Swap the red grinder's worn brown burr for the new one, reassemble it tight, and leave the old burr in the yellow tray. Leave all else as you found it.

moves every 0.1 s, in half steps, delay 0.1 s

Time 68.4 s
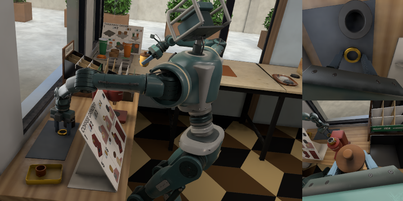C524 R498623666426564480473500596057e613592688 L410697568500600500595500468050e447602516

hold
hold
hold
L500478500
L502452501
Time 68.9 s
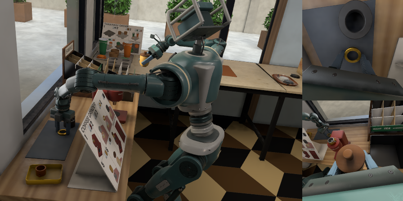C524 R498623666426564480473500596057e613592688 L410697568500600500595500468048e447602516

L504422508
L511406516
L518402529
L526408542
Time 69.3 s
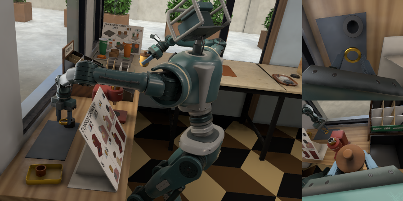C524 R498623666426564480473500596057e613592688 L412680570500600500595500468048e448594513

L532414554
L536420562
L539424565
L539426565
